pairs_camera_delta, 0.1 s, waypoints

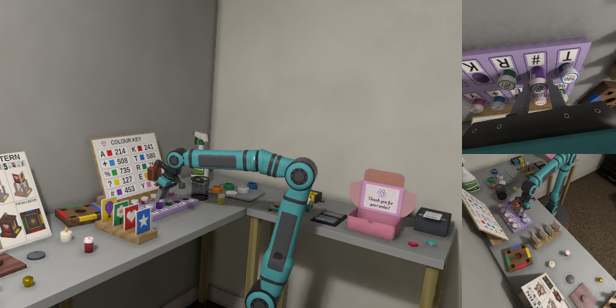R -329 206 1926, -42 84 35, -43 15 -89, 33. Camera 1609, 7 -98 -19

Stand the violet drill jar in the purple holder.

position x=-1 y=+8 z=+2 grip=-5
